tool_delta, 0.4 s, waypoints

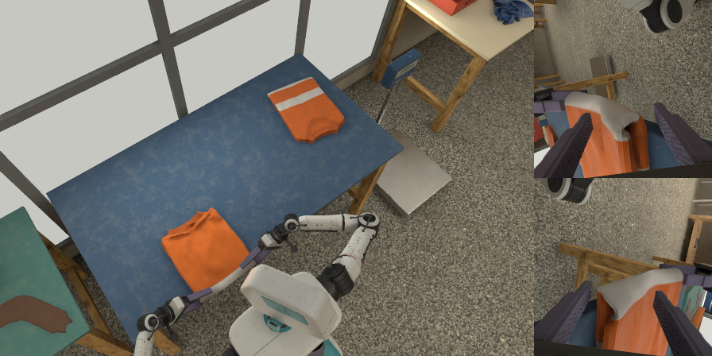R -31 1666 527, -66 57 -49, -46 -82 -34, 84. L -205 1666 392, 66 58 49, -46 82 -35, 84. Base. Camera 1684, 2 87 49, 100 -3 0

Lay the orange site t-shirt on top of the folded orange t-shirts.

R501503499500507496470 L499497498500506504465 B500500500
